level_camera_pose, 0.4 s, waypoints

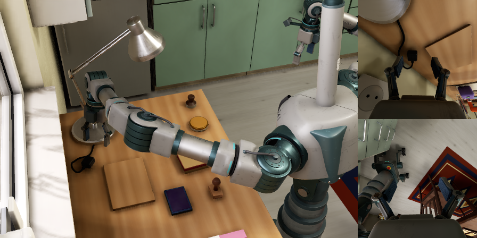R 480 940 1423, 0 100 0, 66 0 75, 96. L -280 1047 1079, -9 97 -23, 94 1 -35, 67. Base. Camera 1148, 0 66 75, 100 0 0
R620735606500600500566500575096 L430762520491597477594501465067 B500500500

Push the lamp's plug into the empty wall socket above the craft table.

L423773512491597477594500465053
